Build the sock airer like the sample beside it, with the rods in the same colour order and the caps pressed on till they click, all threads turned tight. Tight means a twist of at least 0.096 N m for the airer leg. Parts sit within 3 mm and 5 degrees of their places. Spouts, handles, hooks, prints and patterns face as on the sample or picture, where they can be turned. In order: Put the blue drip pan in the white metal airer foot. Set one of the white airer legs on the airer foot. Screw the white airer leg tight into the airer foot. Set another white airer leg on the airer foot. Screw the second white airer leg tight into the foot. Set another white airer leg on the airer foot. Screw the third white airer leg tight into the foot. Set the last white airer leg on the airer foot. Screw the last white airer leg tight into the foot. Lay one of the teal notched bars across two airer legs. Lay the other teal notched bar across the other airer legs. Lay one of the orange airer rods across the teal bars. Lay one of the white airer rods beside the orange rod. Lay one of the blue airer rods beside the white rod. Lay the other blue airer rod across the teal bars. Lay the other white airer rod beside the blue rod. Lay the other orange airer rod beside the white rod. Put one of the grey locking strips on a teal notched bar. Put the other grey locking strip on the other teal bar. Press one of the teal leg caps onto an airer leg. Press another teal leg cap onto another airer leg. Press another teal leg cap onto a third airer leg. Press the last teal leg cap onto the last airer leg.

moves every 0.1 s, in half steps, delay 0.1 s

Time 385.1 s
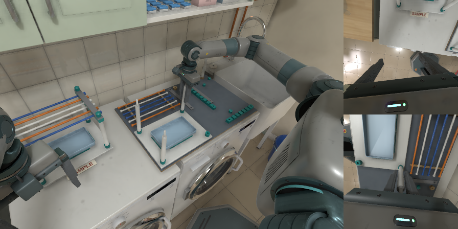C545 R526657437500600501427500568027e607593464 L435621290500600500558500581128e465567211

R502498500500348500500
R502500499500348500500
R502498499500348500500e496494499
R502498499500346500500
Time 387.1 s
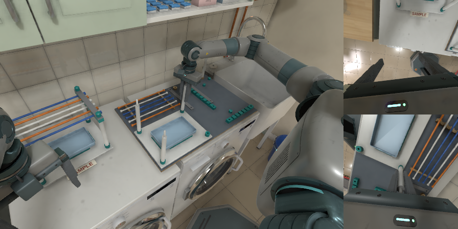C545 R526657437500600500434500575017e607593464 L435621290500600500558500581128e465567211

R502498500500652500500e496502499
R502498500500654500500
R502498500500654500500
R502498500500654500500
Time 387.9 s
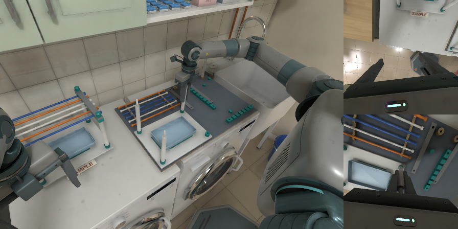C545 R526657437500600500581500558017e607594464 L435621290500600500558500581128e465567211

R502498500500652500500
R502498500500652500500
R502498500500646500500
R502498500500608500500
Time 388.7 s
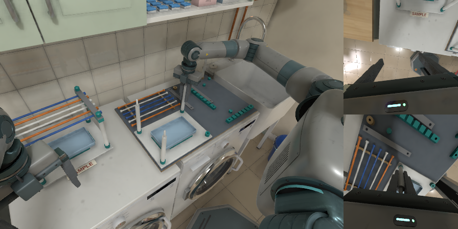C545 R526657437500600500584500445017e607596464 L435621290500600500558500581128e465567211

hold
R502498500500454500510e496494499
R502498500500408500500
R504498501500370500500
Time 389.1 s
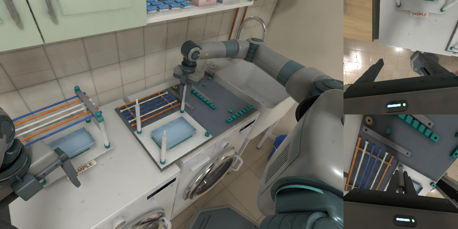C545 R526657437500600500589500454027e607595464 L435621290500600500558500581128e465566211

R504500499500354500500
R502500499500348500500
R502498499500346500500e498490501
R502498500500346500500
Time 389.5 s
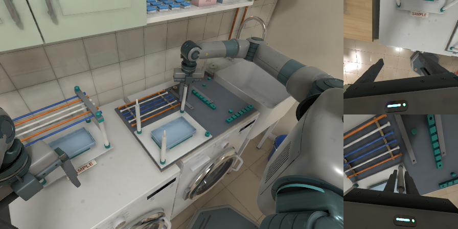C545 R526657437500600500596500530027e607595464 L435621290500600500558500581128e465566211

R502498500500348500500
R502498500500348500500
R502498499500348500500
R502498499498346500500
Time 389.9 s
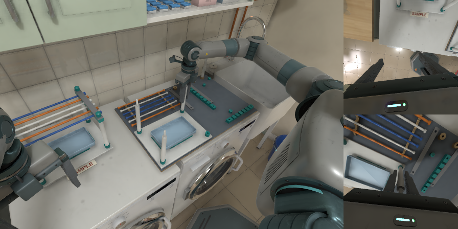C545 R526657437500600500542499591027e607594464 L435621290500600500558500581128e465567211

R502498499498346500500e496496499
R502498500498346500500
R502498500500362502500
R504500501500436502500
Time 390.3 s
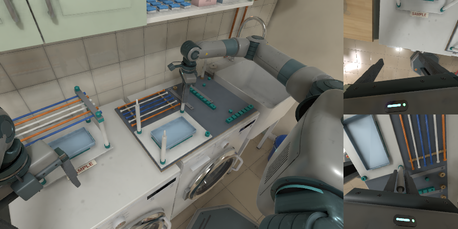C545 R526657437501600500461500592027e607593464 L435621290500600500558500581128e465567211

R504500499500522500487e496500499
R502500499500592500500
R502498499500624500500
R502498500500636500495
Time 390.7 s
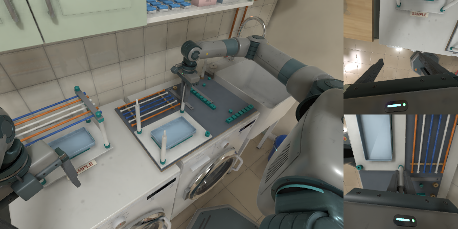C545 R526657437500600500468500595017e607593464 L435621290500600500558500581128e465567211

R502498500500640500500e494504499
R502498500500642500500
R502498500500642500500
R502498500500640500500
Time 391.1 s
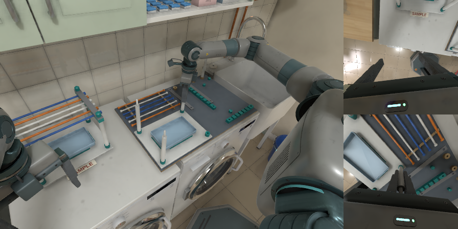C545 R526657437500600500542500591017e607594464 L435621290500600500558500581128e465567211

R501498502500640500500e496502499
R501498502500640500500
R501498502500634500500
R501498502500600500500
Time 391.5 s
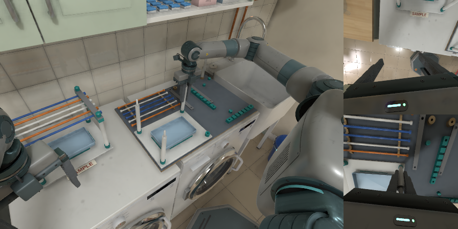C545 R526657436500600500593500537017e607595464 L435621290500600500558500581128e465567211

hold
R502498500500526500500
hold
hold
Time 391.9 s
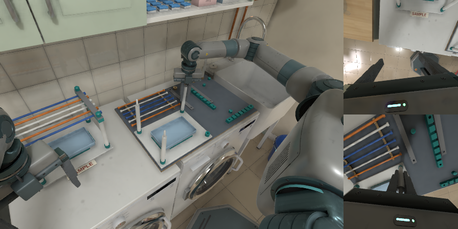C545 R526657437500600500600500505018e607595464 L435621290500600500558500581128e465567211

hold
R502498499500502500513
hold
hold
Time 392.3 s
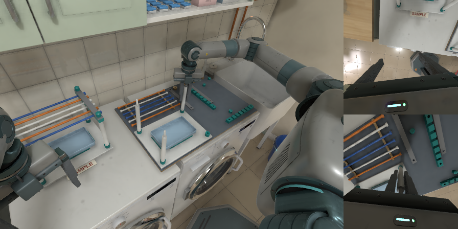C545 R526657437500600500600500504030e607595464 L435621290500600500558500581128e465567211

hold
R503498513
R501498529
R504498559
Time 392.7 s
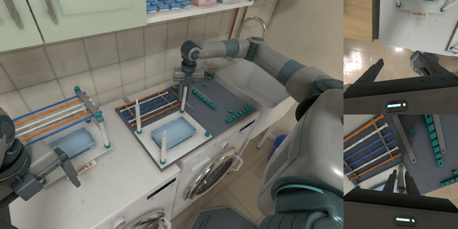C545 R526657438500600500600500503030e607595464 L435621290500600500558500581128e465567211

R507496586500496500500
R526490611502490500500
R547484625501484502500
R572484627503478503500
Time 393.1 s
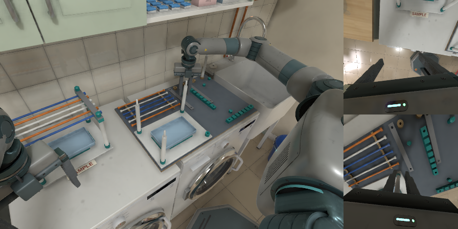C545 R529656454500600500600500507030e613594465 L435621290500600500558500581128e465567211

R589488625503472503505e591486508
R598496619503468503500e596484505
R603502616504468501504
R604508614504466501500
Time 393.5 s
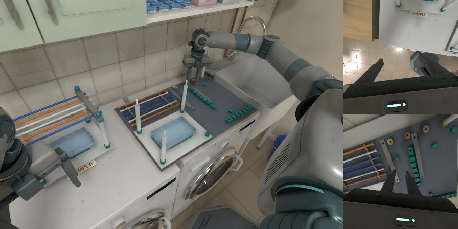C545 R543655473499600501597501523039e629592466 L435621290500600500558500581128e465567211

R604510614502466500503
R603512616502466499500
R603512616500466498500
R601514616500466498500
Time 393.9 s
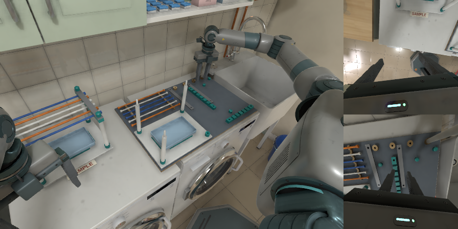C545 R559657491499600501591501541042e641592465 L435621290500600500558500581128e465567211

R597516615500466498500
R587516608499470498500
R571514598499474498500
R543510577499482498500
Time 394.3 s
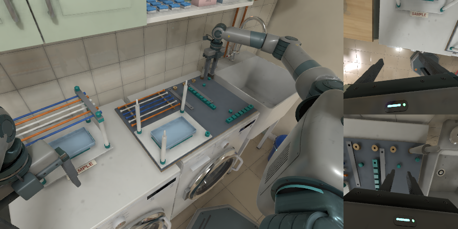C545 R573660509500600500583501555042e646592465 L435621290500600500558500581128e465567211

R518504554500488498500
R503500530
hold
hold
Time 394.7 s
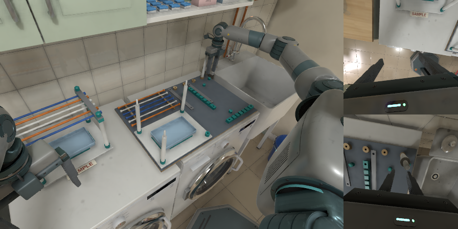C545 R575661516500600499580500560042e643592465 L435621290500600500558500581128e465567211

hold
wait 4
R499498498
hold
hold
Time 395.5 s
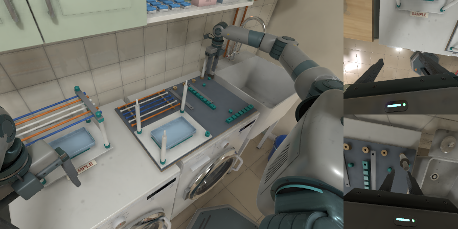C545 R575661516500600500580500560042e643592465 L435621290500600500558500581128e465567211

hold
R495496503
R491496510
R479494526
R470494538
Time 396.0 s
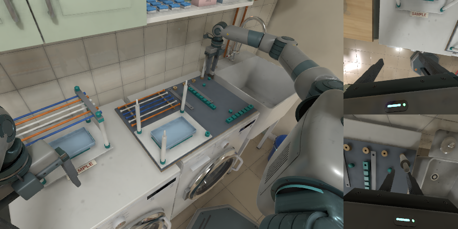C545 R574661517500600500580500560042e640593465 L435621290500600500558500581128e465567211

R464496547
R464496547
R470498540
R478496530
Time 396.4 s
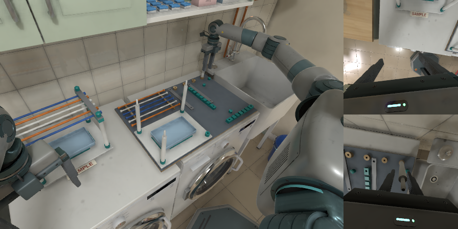C545 R568660525500600499580500560042e629593466 L435621290500600500558500581128e465567211

hold
hold
hold
hold
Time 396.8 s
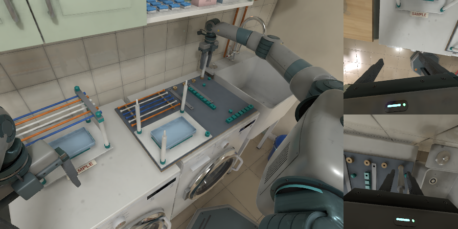C545 R566660528500600500580500560042e625593466 L435621290500600500558500581128e465567211

R500498498502500500472
hold
hold
R500498498500500500495
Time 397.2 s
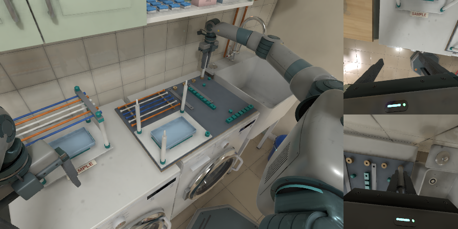C545 R566660528500600500580500560017e626593466 L435621290500600500558500581128e465567211

hold
hold
hold
R500488498
R501476496500498502500
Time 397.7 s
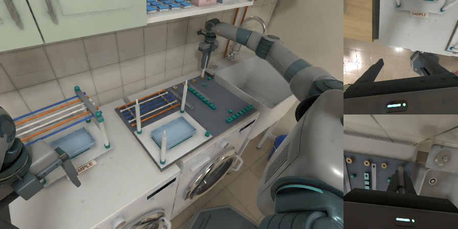C545 R566660528501600500580499560017e625592466 L435621290500600500558500581128e465567211

R501464488500490502500e504482501
R500460473500478502500e516478502
R497462446500452502500
R495468420500428500500
